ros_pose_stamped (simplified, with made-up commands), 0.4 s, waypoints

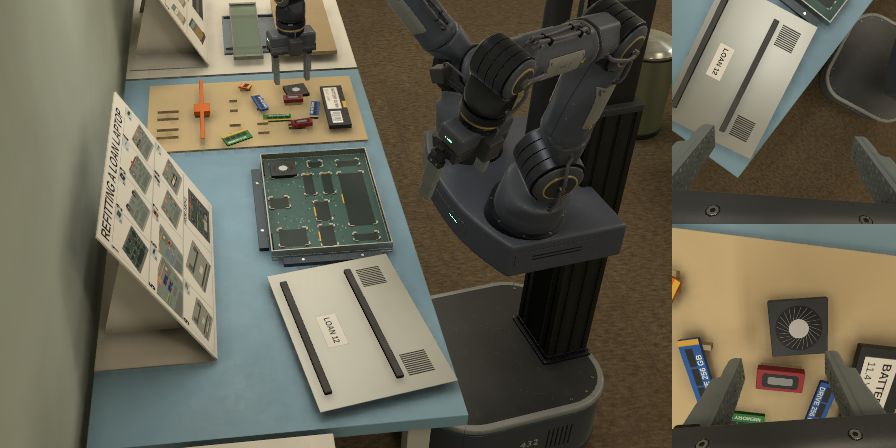R 389 -471 841, 0 0 -100, -100 -3 0, 65. L 358 409 1115, 11 -26 -96, -92 -39 0, 110. Base. Camera 886 1474 1907, -24 -76 -60, -96 29 1
right_pose: {position: {x: 0.3889, y: -0.4711, z: 0.8412}, orientation: {x: -0.719, y: 0.695, z: 0.001, w: 0.002}}
right_gripper: {position: 0.0648}
left_pose: {position: {x: 0.3585, y: 0.4090, z: 1.1146}, orientation: {x: 0.824, y: -0.549, z: 0.120, w: 0.077}}
left_gripper: {position: 0.1100}
base: {forward: 0.0000, left: 0.0000, turn_left: 0.000}

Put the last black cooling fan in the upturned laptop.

right_pose: {position: {x: 0.3896, y: -0.4690, z: 0.8420}, orientation: {x: -0.719, y: 0.695, z: 0.000, w: 0.001}}
left_pose: {position: {x: 0.3592, y: 0.4118, z: 1.1134}, orientation: {x: 0.824, y: -0.549, z: 0.121, w: 0.078}}
base: {forward: -0.0031, left: -0.0137, turn_left: -0.015}
